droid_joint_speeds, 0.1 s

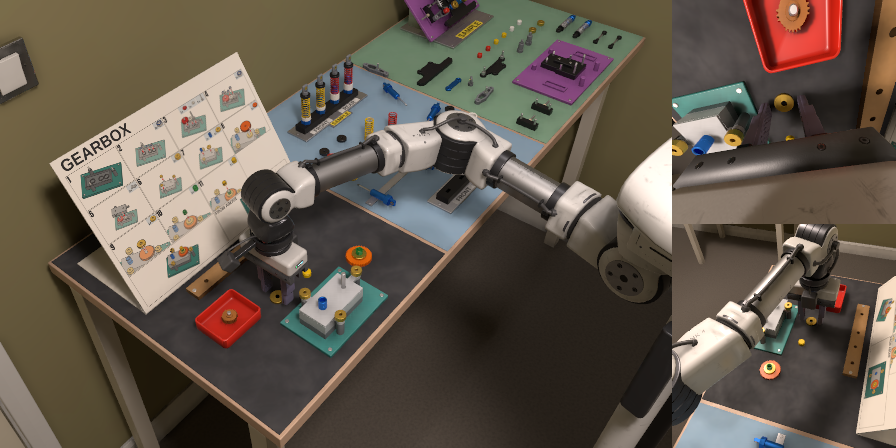R joints -2 95 -85 84 95 -96 -16, 657 401 22, 0 0 -100, 98 22 0, 37. Torso joints 513. Camera -7 815 952, 55 -45 -70, -64 -77 0

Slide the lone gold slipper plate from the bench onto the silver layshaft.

[0.00, -0.01, -0.01, 0.01, -0.01, 0.01, 0.00, 0.66, 0.000]
